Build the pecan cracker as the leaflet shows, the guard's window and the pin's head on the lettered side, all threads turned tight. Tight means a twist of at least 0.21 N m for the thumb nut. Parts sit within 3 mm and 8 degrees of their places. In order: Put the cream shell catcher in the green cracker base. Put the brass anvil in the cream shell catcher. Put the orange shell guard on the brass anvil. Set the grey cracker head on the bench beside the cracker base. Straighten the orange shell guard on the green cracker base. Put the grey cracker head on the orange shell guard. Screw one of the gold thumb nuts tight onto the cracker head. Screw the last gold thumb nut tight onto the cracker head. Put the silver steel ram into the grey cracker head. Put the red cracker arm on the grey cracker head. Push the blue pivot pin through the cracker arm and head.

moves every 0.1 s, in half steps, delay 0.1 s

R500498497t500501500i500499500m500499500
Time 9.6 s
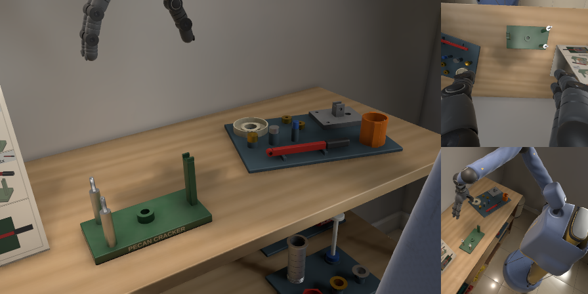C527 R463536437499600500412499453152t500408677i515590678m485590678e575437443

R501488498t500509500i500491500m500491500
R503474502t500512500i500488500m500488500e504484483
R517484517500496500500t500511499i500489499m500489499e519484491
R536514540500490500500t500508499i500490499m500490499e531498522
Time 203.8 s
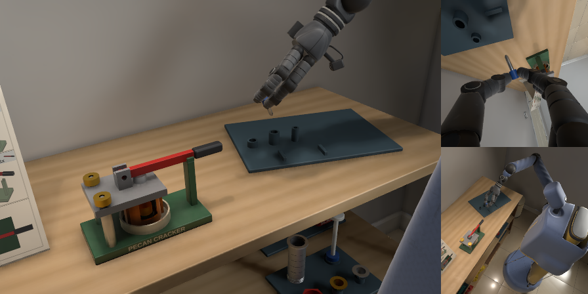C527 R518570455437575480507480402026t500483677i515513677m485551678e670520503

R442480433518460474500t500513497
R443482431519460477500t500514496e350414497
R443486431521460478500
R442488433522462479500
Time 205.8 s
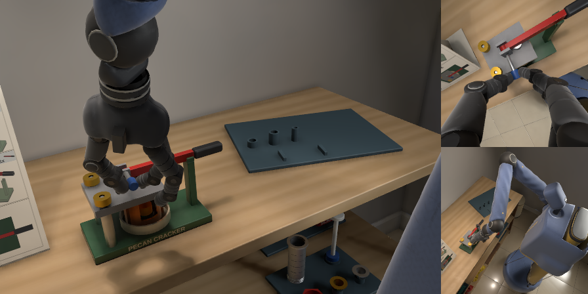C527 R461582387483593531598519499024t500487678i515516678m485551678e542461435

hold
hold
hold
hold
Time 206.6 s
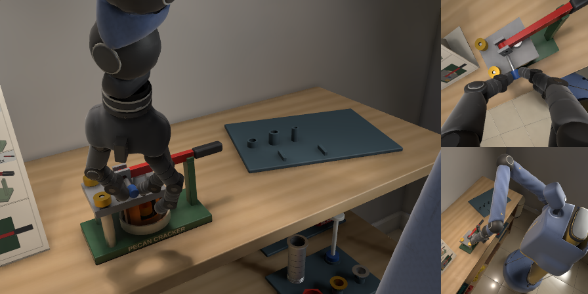C527 R462583387482593531598519499024t500487678i515516678m485551678e542462436

hold
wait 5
R500500500502496501500e506492499
R500500503502492501500e510482492
R500500503e511478491
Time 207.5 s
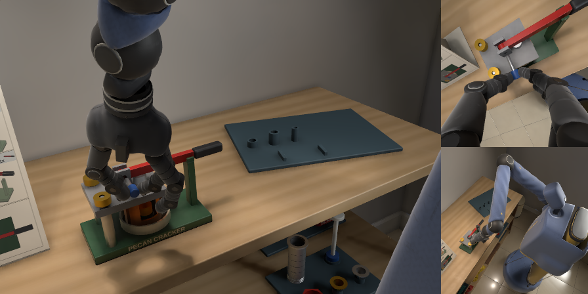C527 R461584388481593531598520501024t500487678i515516678m485551678e543460435

R500498503e510480490
R498498503e507490497
R497498505e505498503
R495498511e506492502
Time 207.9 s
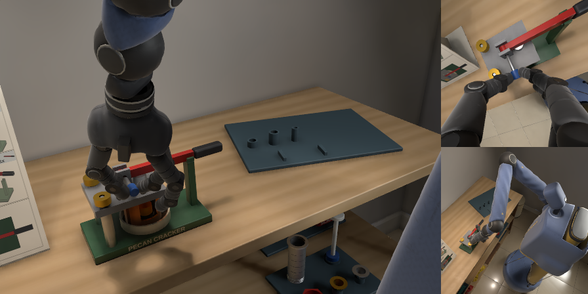C527 R461584389480593531598520502024t500487678i515516678m485551678e544457433

R494498513e508486496
R492496514e509482491
R491496516e510484492
R492496519e507492500
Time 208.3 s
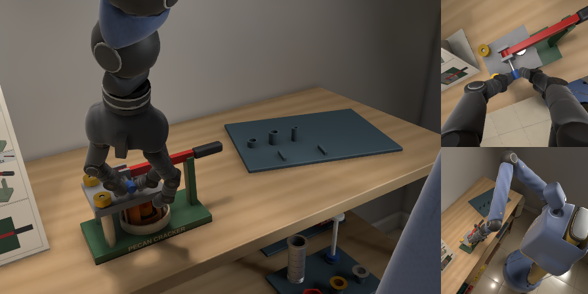C527 R459584393481593531598520502024t500487678i515516678m485551678e546453431

R490498518e504502508
R491498516e503504510
R494498513
R497498508
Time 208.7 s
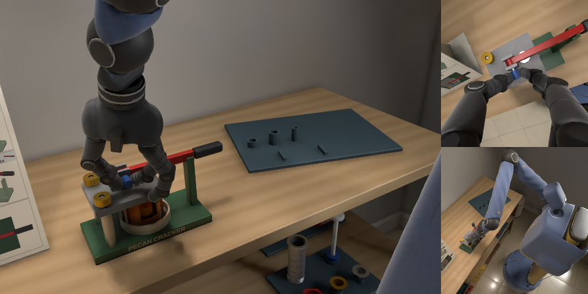C527 R457584396481593531598520502023t500487677i515516678m485551678e546453432

hold
hold
Rt500499500i500492498
Rt500499500i500499500
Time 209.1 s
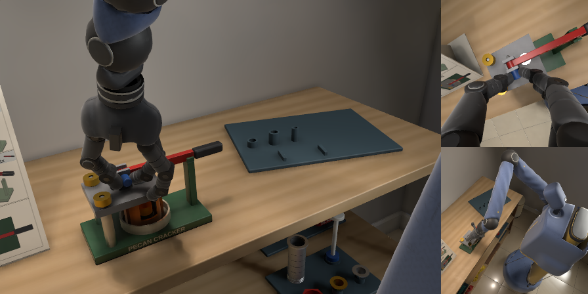C527 R457584396480593531598520502023t500488677i515517678m485551678e546453432

Rt500499500i500501500m500502500
Rt500498500i500503500m500503500
R500498500m500501500
Rm500497500
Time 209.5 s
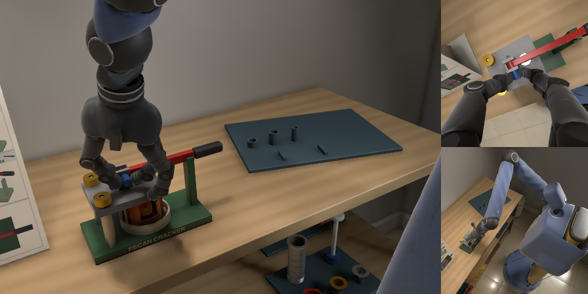C527 R456584396480593531598520502027t500486677i515519678m485552678e546453432

R502496501m500495500
Rm500493500
R502494501m500493500
R502492501m500493500
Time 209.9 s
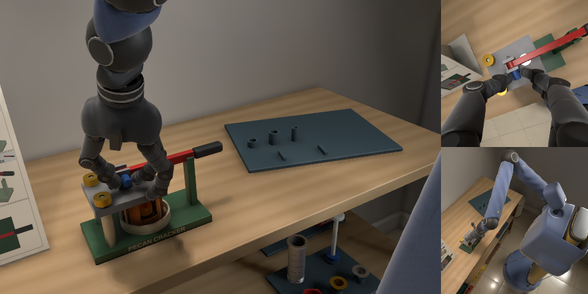C527 R456584397480593531598520502026t500485677i515520678m485547678e547453432

R502484501t500499500m500493500
R503470500m500493500
R503458500m500493500
R505448496m500493500
